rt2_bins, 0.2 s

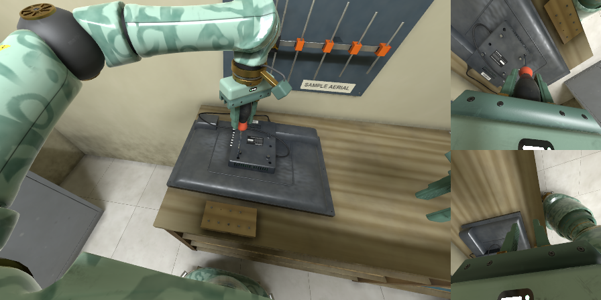R 355 -329 968, -1 1 -100, -100 0 1, 30. L 513 36 959, -2 1 -100, -64 77 2, 35. Base. Head 11 53. Camera 184 15 1261, 59 12 -80, 20 -98 0

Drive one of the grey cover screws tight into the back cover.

0 128 128 128 128 128 128 186 128 128 128 128 128 216 255 128 128 128 128 128
